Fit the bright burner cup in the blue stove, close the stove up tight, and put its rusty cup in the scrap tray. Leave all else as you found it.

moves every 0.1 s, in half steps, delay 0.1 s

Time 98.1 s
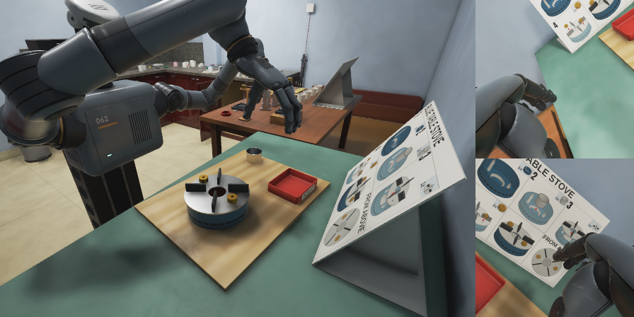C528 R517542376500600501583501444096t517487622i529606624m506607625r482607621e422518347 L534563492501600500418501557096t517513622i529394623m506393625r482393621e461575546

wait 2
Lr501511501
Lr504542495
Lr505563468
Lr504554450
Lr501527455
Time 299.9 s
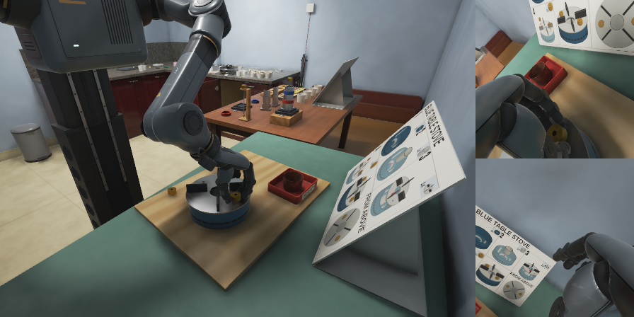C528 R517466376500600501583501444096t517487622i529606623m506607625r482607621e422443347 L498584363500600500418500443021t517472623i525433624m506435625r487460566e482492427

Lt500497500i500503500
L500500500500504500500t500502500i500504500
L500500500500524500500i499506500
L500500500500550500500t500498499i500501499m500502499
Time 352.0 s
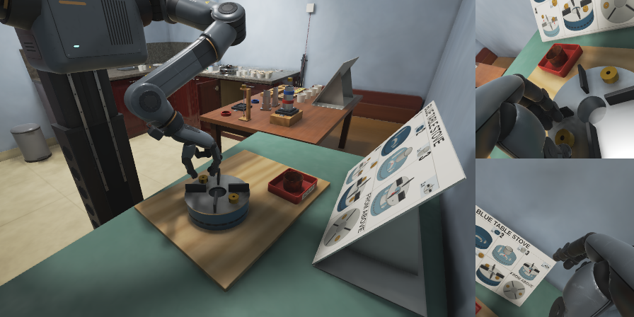C528 R517466376500600501583501444096t517487622i529606623m506607625r482607621e422442347 L476580382500600500408500461028t517476623i526431625m506431624r487460566e494495443

L497524499t500499500i500503500m500502500
L497522499t500497500i500505500m500504500
L499514498m500504500
L500508500t500497500i500505500m500504500
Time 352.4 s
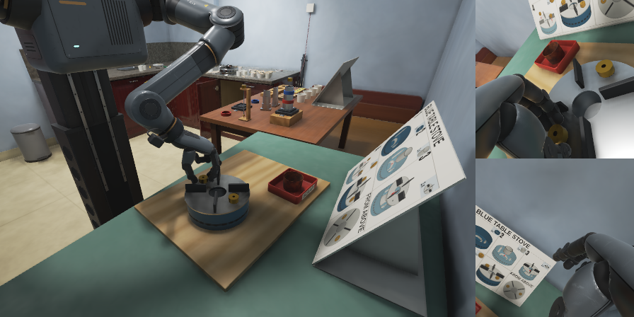C528 R517466376500600501583501444096t517487622i529606623m506607625r482607621e422442347 L476584382500600500408500461023t517474623i525435625m506434624r487460566e493498442

Lt500497500i500505500m500504500
Li500505500m500499500
L498500501500504500500t500497501i500499500m500499500
L498500501500524500500t500498499i500502499m500502499
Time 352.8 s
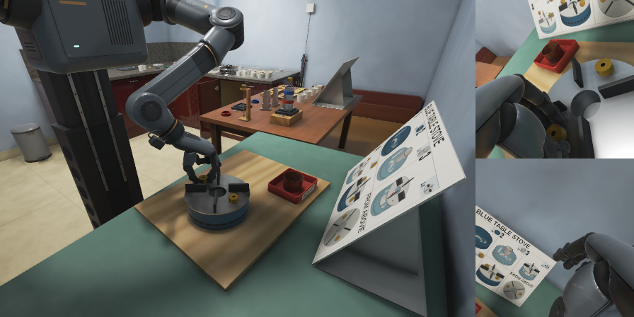C528 R517466376500600501583501444096t517487622i529606623m506607625r482607621e422442347 L476584382500600500407500462019t517472623i525437625m506435624r487460566e493498443

L498500501500552500500t501491498i500506498m500506498r500500498e517466511
L500500500500584500500t501489496i499510497m500508497r500500497
L502500499500608500500t501488496i499511497m500506498e532440535
L502502499501618502500t499487496i499512496r500500497
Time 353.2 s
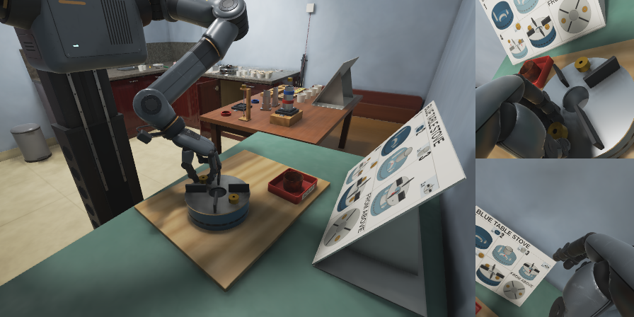C528 R517466376500600501583501444096t517487622i529606623m506607625r482607621e422442347 L475584383501600500401501517014t519469623i525436625m506441623r487460564e497489447

L502502499501622504500t498485495i499514495r500500497e533430556
L502502499502624506500i499515495
L499504503502624506500t498484495i499516495m500504498r500500497e526462573
L499502504501622504500i499514496m500507498
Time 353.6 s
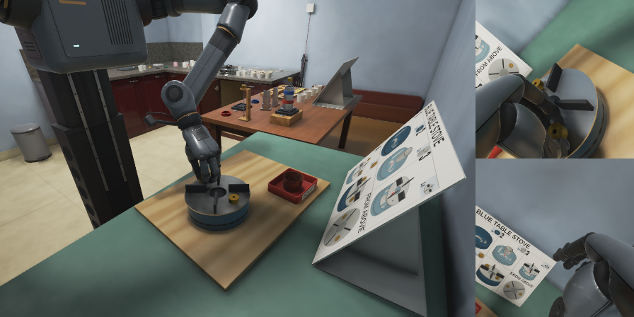C528 R517466375500600501583501444096t517487622i529606623m506607625r482607621e422442347 L476584382501600500452501588014t516469623i525438625m506439624r487460561e503477459

L500502506501622504500
L499502504501622504500t503483495r500499498
L498504505503622503500
L496506506503622503500
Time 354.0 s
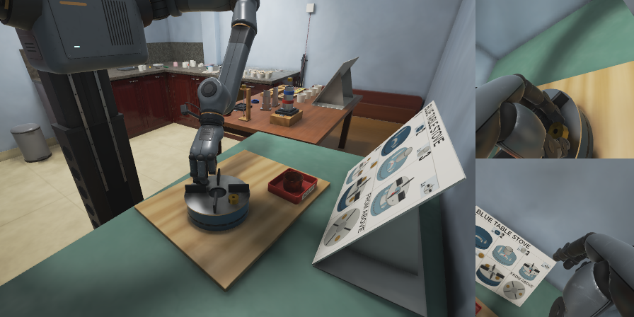C528 R517466376500600501583501444096t517487622i529606623m506607625r482607621e422443347 L476584382501600499527501596013t519468623i525435626m506441625r487459559e505476466

L495506504505620502500t498485495r500499498e490532461
L495506504504598501500i499517494
L498504505504570501500t500488496i499512496m500505497r500499499
L499502504504540501500t502495499i500502500m500502500r500500501
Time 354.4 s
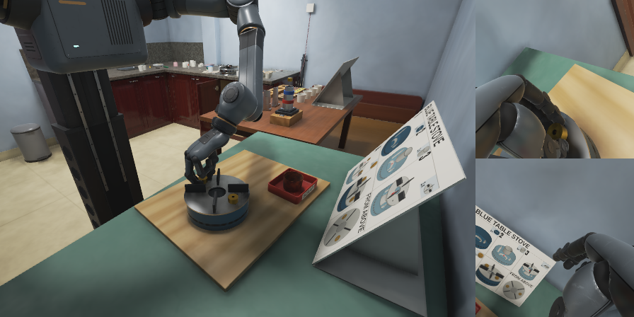C528 R517466375500600501582501443096t517487622i529606623m506607625r482607621e422442347 L476584382500600499587501550014t516470623i525438625m506439624r487458556e504482461

Lt503499500i500497501m500500501r500501501
Lt503500500i500496501m500499501r500501501
R501498504 L500502506t502500500i500496500m500498500
L499502504t501501500i500497500m500498500
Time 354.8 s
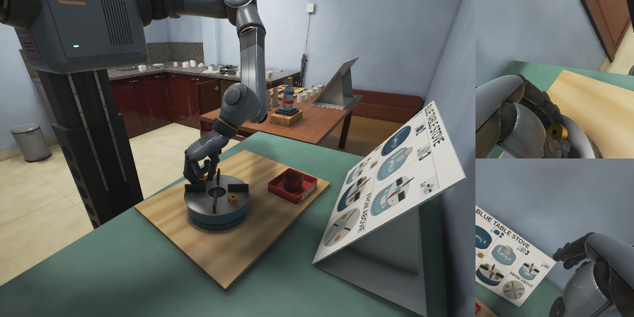C528 R517466375500600501583501444096t517487622i529606623m506607625r482607621e422442347 L476584383500600500592500540019t518471623i525434626m506437625r487459558e502482457

Lt501505500i501494500m500494500r500500502
R498500501 L499502503t500506500i500496499m500494499r500501505
Li500498499m500494499r500501505
Lt499501500i500501499m500498499r500501506
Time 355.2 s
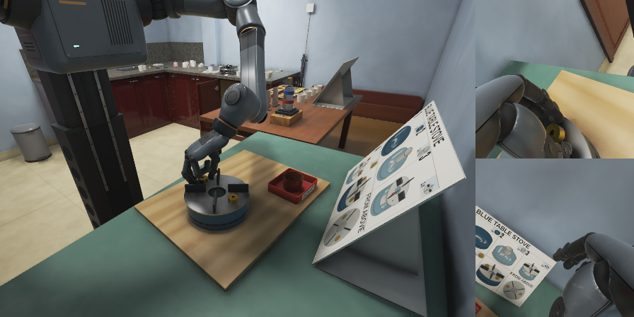C528 R517466376500600501583501444096t517487622i529606623m506607625r482607621e422442347 L476584383500600500592500540029t518476623i526430625m506430624r487460562e502483457

L501498497499496498500r500500504
L499490498499476498500m500502500r500500503
L500484500500448500500r500500502
L499480503498416501500
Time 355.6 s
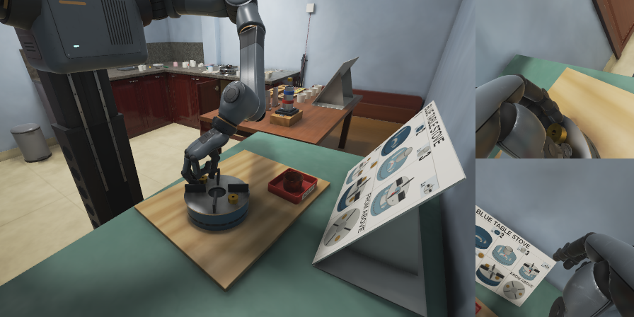C528 R517466375500600501583501444096t517487622i529606623m506607625r482607621e422442347 L476583383500600500586499551028t517476623i526431625m506430624r487460566e503481459

L498480501497392499500
L497486499497382499500
L499494496498380501500
L501498496498378501500
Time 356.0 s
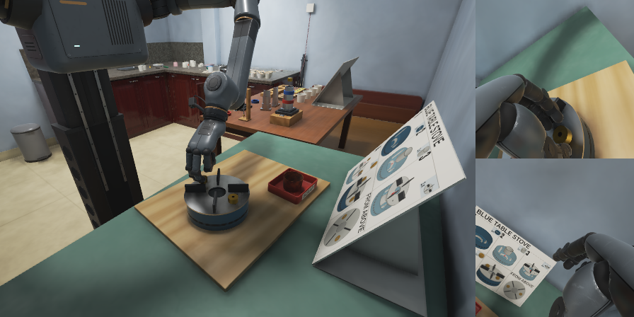C528 R517466376500600501583501444096t517487622i529606623m506607625r482607621e422442347 L475580383499600500514500599028t517475623i526431625m506431624r487460567e504470465

L501500496499378498500e494506466
L500500500501380497500
L499502503501380497500
L498500501501380497500e480556439
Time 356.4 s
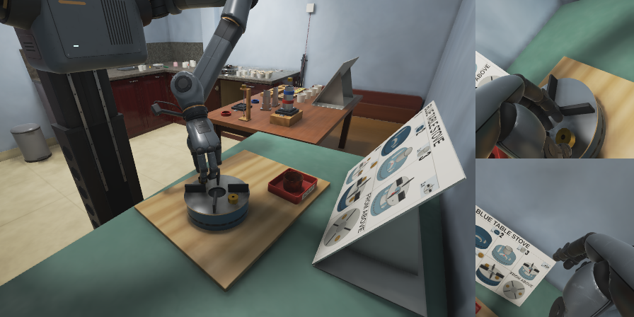C528 R517466376500600501583501444096t517487622i529606623m506607625r482607621e422442347 L476580382499600499431500572028t517475623i526431625m506431624r487460567e503476457

L497500499501380497500e471558432
L496500495501380497500
L496500495501384497500e464568447
L497500497501404497500
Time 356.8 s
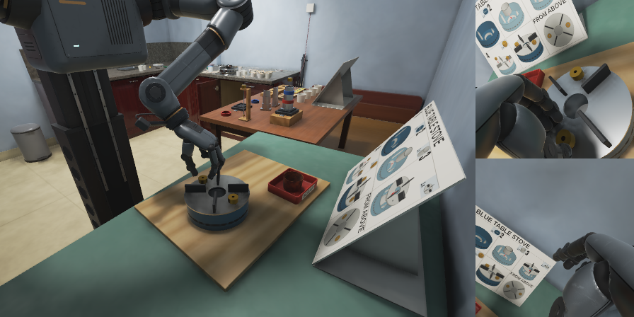C528 R517466375500600501583501444096t517487622i529606623m506607625r482607621e422442347 L476580382499600499400499494028t517475623i526431625m506431624r487460567e497489446

L497500499502430499500
L498502501502462499500
hold
L499500498500498500500
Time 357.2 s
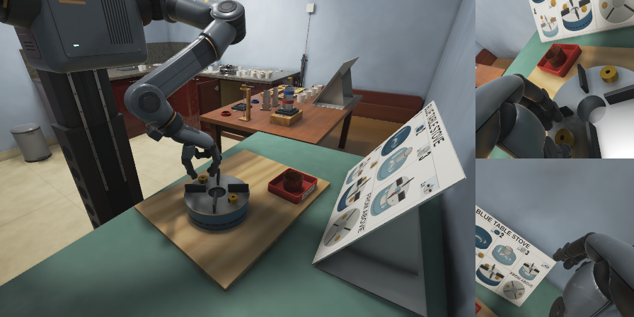C528 R517466376500600501583501444096t517487622i529606623m506607625r482607621e422442347 L476580382500600500408500462028t517475623i526431625m506431624r487460567e494495442

hold
L497502499
L497512499
L497522499t499498500i500502500m500502500e492508490
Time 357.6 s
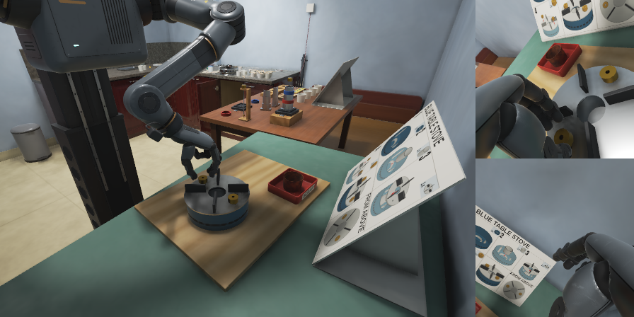C528 R517466376500600501583501444096t517487622i529606623m506607625r482607621e422442347 L476581382500600500408500461028t517475623i526431625m506431624r487460567e493495442

L497522499t499496500i500505500m500504500e493508492
L499514498e497504497
Lt500496500i500505500m500504500
L500502500t500497500i500505500m500499500
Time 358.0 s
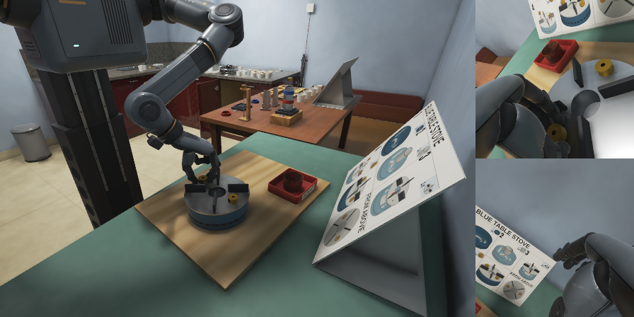C528 R517466376500600501583501444096t517487622i529606623m506607625r482607621e422442347 L476584382500600500408500461020t516472623i525435625m506435624r487460567e492496441

Lt500497500i500501500m500499500
L500500500500504500500t501498500i500502500m500501500
L498500501500526500500t501491498i500505499m500506499r500500498
L501500502500552500500t501491497i500506498m500506498r500500497
L501500502500582500500e525454523
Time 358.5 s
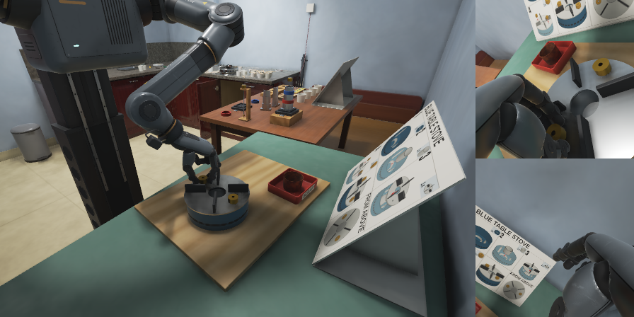C528 R517466375500600501583501444096t517487622i529606623m506607625r482607621e422442347 L475584382500600500405500468017t517470623i525437625m506435625r487460566e493495442

L501500502500606500500t500491497i500506497r500500497
L502502499501620502500t499490497i499509497r500500497e533434545
L504502499501624504500t498489497i499512497m500502499e532430554
L502504499502622506500t498488496i499514496m500503498r500500497
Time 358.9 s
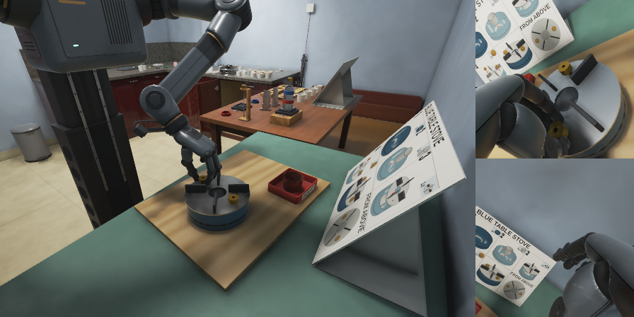C528 R517466376500600501583500444096t517487622i529606623m506607625r482607621e422442347 L475584383502600500412502548014t519468622i525434625m506439624r487460562e500481451

L502504499502624506500t499486496m500504498e528468579
L501502504501622504500t501485495m500506497r500500497
L500502506501622504500t503484495i499510497r500499498
L499502504501622504500r500499498
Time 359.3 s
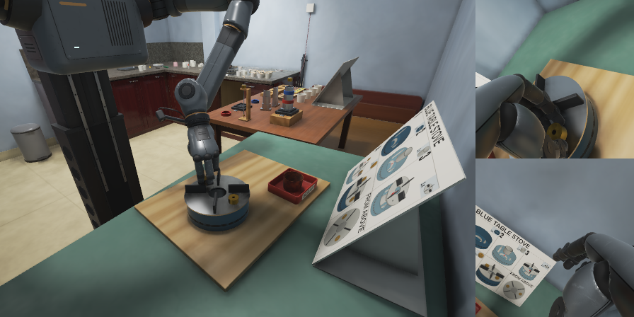C528 R517466375500600501583501444096t517487622i529606623m506607625r482607621e422443347 L475584382501600500472500596015t515469623i525437624m506437624r487460559e504476462

L497504503501622504500
Re502500499 L497506503503624501500t499486495i499514495m500504498r500499499e497538492
L495506504504620501500
L497504503506598500500
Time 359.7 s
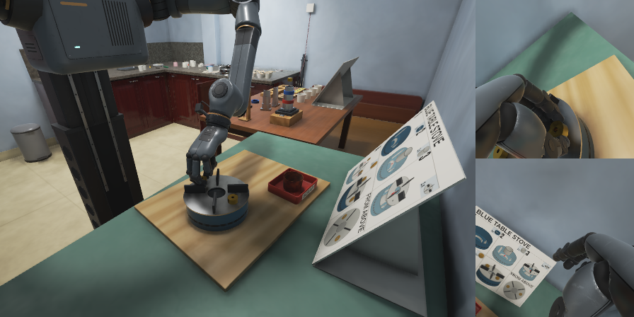C528 R517466376500600501583501444096t517487622i529606623m506607625r482607621e422443347 L476584382501600498557502582014t519467622i525434625m506438624r487459557e505479466

L499502503504570501500t500490497i499510497m500505498r500499499
L499502504503538501500t502496499i500502500m500502500r500500499
L499500504503514501500t503499500i500498501m500500501r500501500
R502498506 Lt503500500i500497501m500499501r500501501
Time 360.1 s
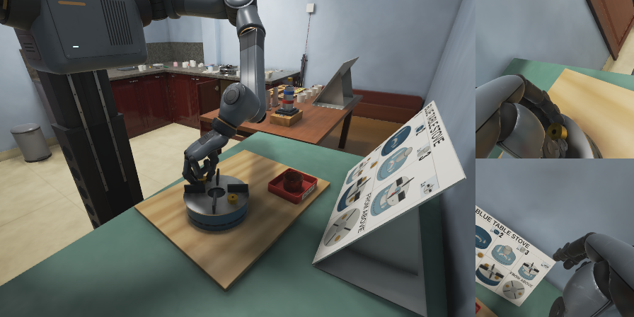C528 R517466375500600501582501443096t517487622i529606623m506607625r482607621e422443347 L475584382500600499591500541015t515468622i525436624m506437624r486458556e503483458

L499502504t502501500i500497500m500498500
Lt501502500i500497500m500498500
R498500501 L499502503t500503500i500496500m500497500
L498502501500500500500t500502500m500498499
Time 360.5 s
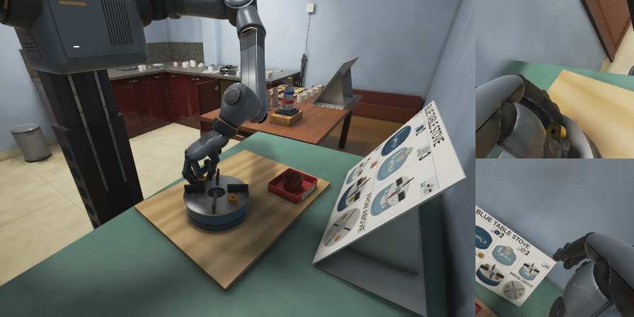C528 R517466376500600501583501444096t517487622i529606623m506607625r482607621e422443347 L476584383500600500592500540020t517470623i525432625m506434625r487459557e503483458

hold
hold
L500498500500496500500
L500490500500476500500
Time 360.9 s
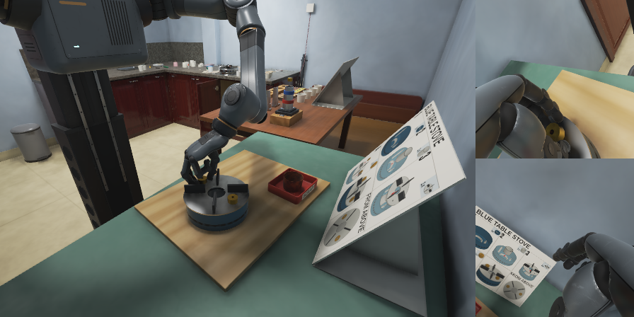C528 R517466376500600501583501444096t517487622i529606623m506607625r482607621e422443347 L475584383500600500592500540024t517472623i526430625m506431624r487459557e503483458

L500482500500448500500
L500480500499418498500
L498482501499394498500t500502500i500501499r500501504
L498486501498382501500t500503501m500500501r500501505
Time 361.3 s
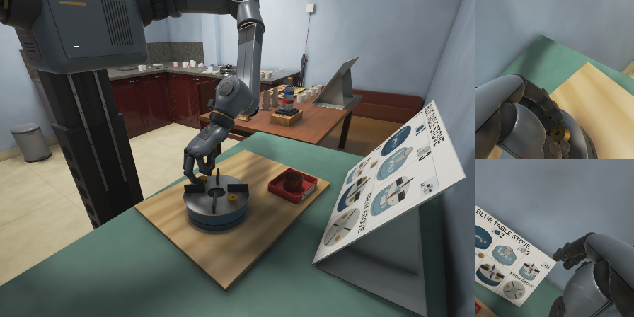C528 R517466376500600501583501444096t517487622i529606623m506607625r482607621e422443347 L475581383500600501556499583024t517472623i526430625m506431624r487459558e505476466

L497494497498382501500r500501506
L498498494497382499500t500502501r500500506
L501500496499380498500e494516472
L502500499501380497500t500501500
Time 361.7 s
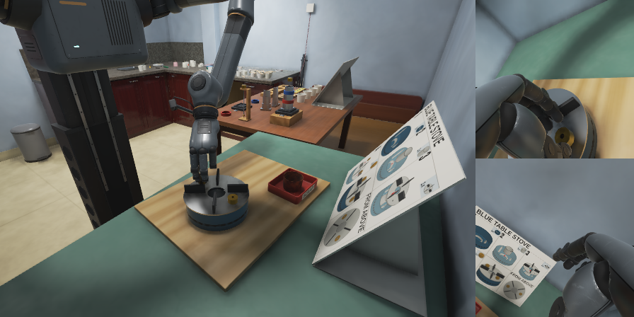C528 R517466376500600501583501444096t517487622i529606623m506607625r482607621e422443347 L475579382499600499482501598027t517475624i526431624m506431625r487460565e504468462

L500502506501380497500
L499502503501380497500
L497502499501380497500e474568439
L496500495501382497500
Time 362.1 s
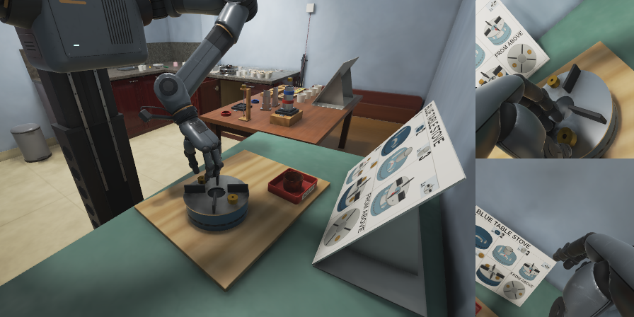C528 R517466376500600501583501444096t517487622i529606623m506607625r482607621e422442347 L476580382499600499412499548028t517475624i526431624m506431625r487460566e502480455

L495500493501386497500e463566443
L497500497501406497500e467552456
L497500499502430499500
L498500501502462499500
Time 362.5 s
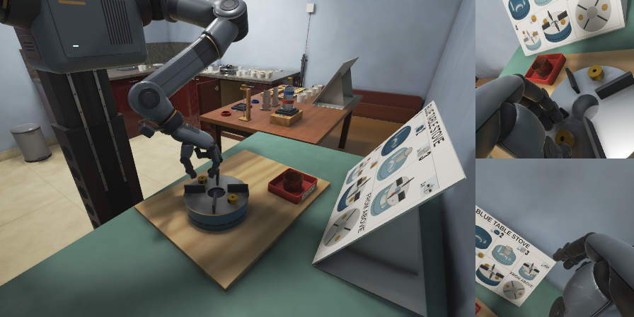C528 R517466375500600501583501444096t517487622i529606623m506607625r482607621e422443347 L476580382500600499403500475028t517476624i526431624m506431625r487460566e496493445

hold
hold
L499500498500500500500
L499502498
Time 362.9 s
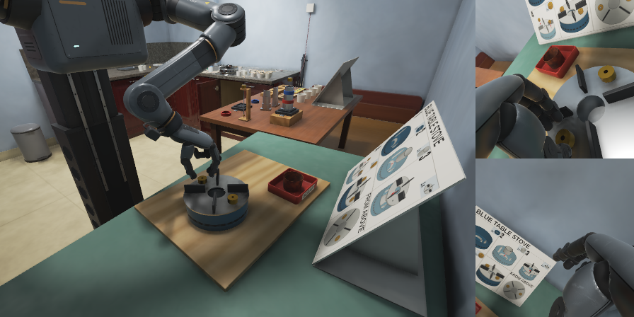C528 R517466376500600501583501444096t517487622i529606623m506607625r482607621e422443347 L476580382500600500406500465028t517476624i526431624m506431625r487460566e494496443

L497514499
L497526499t500497500i500502500m500503500
L497524499t500495500i500504500m500505500
L499514498m500505500
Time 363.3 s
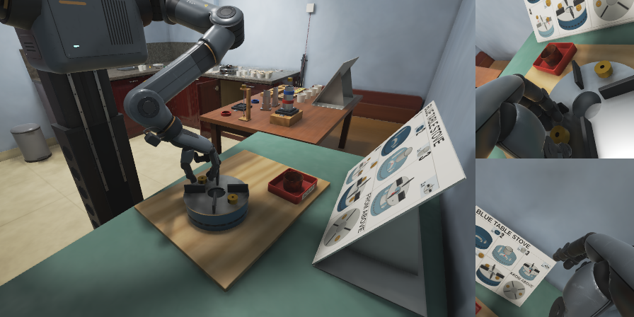C528 R517466376500600501583501444096t517487622i529606623m506607625r482607621e422443347 L475584381500600500406500465023t517473624i525433624m506434625r487460566e492498442

L500508500t500496500i500503501m500505500
Lt500496500i500503501m500500499
Lt500501500i500504500m500499500
L500500500500504500500i500504500
